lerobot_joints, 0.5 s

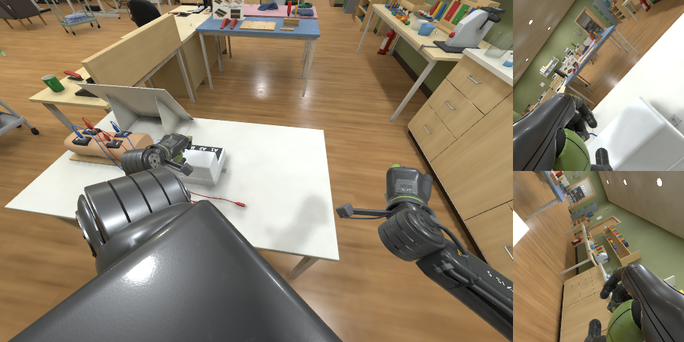R joints 66 27 -83 121 -1 -86 55, 509 -24 251, 60 -17 -78, 75 46 48, 18, tips 17 24 107, 17 70 107, 6 44 74, -10 41 65, -21 39 60. L joints -21 4 71 135 39 -72 -21, 211 553 171, 21 32 -93, -82 -46 -34, 18, tips 17 -24 106, 17 -70 108, 7 -44 74, -10 -40 66, -21 -40 60. Torso joints 468. Base. Head 45 52. Camera 74 54 650, 44 44 -79, 71 -71 0
{"right_j1.pos": 65.5, "right_j2.pos": 26.6, "right_j3.pos": -82.7, "right_j4.pos": 121.2, "right_j5.pos": -0.7, "right_j6.pos": -86.4, "right_j7.pos": 54.9, "right_grip.pos": 19, "right_thumb_x.pos": 16.6, "right_thumb_y.pos": 23.6, "right_thumb_z.pos": 106.7, "right_index_x.pos": 16.9, "right_index_y.pos": 70.1, "right_index_z.pos": 107.4, "right_middle_x.pos": 6.2, "right_middle_y.pos": 43.7, "right_middle_z.pos": 74.3, "right_ring_x.pos": -9.6, "right_ring_y.pos": 40.6, "right_ring_z.pos": 65.4, "right_little_x.pos": -21.1, "right_little_y.pos": 39.0, "right_little_z.pos": 59.5, "left_j1.pos": -21.1, "left_j2.pos": 4.4, "left_j3.pos": 70.6, "left_j4.pos": 135.3, "left_j5.pos": 38.6, "left_j6.pos": -71.8, "left_j7.pos": -21.3, "left_grip.pos": 19, "left_thumb_x.pos": 16.7, "left_thumb_y.pos": -23.8, "left_thumb_z.pos": 106.3, "left_index_x.pos": 16.8, "left_index_y.pos": -70.2, "left_index_z.pos": 107.9, "left_middle_x.pos": 6.6, "left_middle_y.pos": -43.8, "left_middle_z.pos": 74.1, "left_ring_x.pos": -9.7, "left_ring_y.pos": -40.4, "left_ring_z.pos": 66.0, "left_little_x.pos": -21.1, "left_little_y.pos": -39.6, "left_little_z.pos": 59.5, "t1.pos": 468.3, "forward.pos": 0.0, "left.pos": 0.0, "turn_left.pos": 0.0, "pan.pos": 45.1, "tilt.pos": 51.9}

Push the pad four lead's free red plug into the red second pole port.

{"right_j1.pos": 65.5, "right_j2.pos": 26.6, "right_j3.pos": -82.8, "right_j4.pos": 121.2, "right_j5.pos": -0.8, "right_j6.pos": -86.4, "right_j7.pos": 55.0, "right_grip.pos": 19, "right_thumb_x.pos": 16.8, "right_thumb_y.pos": 23.2, "right_thumb_z.pos": 106.9, "right_index_x.pos": 16.6, "right_index_y.pos": 69.9, "right_index_z.pos": 107.3, "right_middle_x.pos": 6.2, "right_middle_y.pos": 43.7, "right_middle_z.pos": 73.7, "right_ring_x.pos": -9.7, "right_ring_y.pos": 40.7, "right_ring_z.pos": 65.5, "right_little_x.pos": -21.6, "right_little_y.pos": 39.0, "right_little_z.pos": 59.6, "left_j1.pos": -34.8, "left_j2.pos": 8.3, "left_j3.pos": 77.5, "left_j4.pos": 112.5, "left_j5.pos": 77.6, "left_j6.pos": -87.1, "left_j7.pos": -34.8, "left_grip.pos": 20, "left_thumb_x.pos": 16.6, "left_thumb_y.pos": -23.5, "left_thumb_z.pos": 106.7, "left_index_x.pos": 16.7, "left_index_y.pos": -70.2, "left_index_z.pos": 107.9, "left_middle_x.pos": 6.6, "left_middle_y.pos": -43.8, "left_middle_z.pos": 74.2, "left_ring_x.pos": -9.7, "left_ring_y.pos": -40.4, "left_ring_z.pos": 65.9, "left_little_x.pos": -21.1, "left_little_y.pos": -38.6, "left_little_z.pos": 59.5, "t1.pos": 468.7, "forward.pos": 0.1, "left.pos": -0.1, "turn_left.pos": 0.0, "pan.pos": 45.0, "tilt.pos": 51.9}
